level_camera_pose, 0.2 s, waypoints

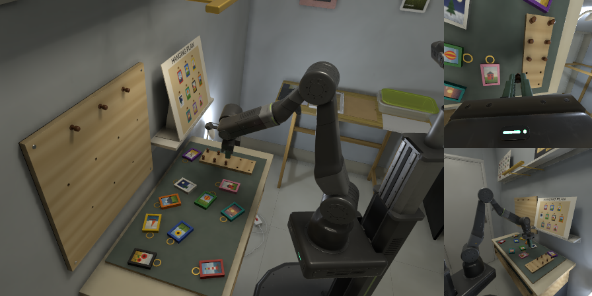R 74 815 1075, 2 97 24, 16 -24 96, 11. Base. Camera 953, 3 59 81, 100 -6 0
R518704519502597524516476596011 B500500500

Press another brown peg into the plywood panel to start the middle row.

R512698509498594534512466593000
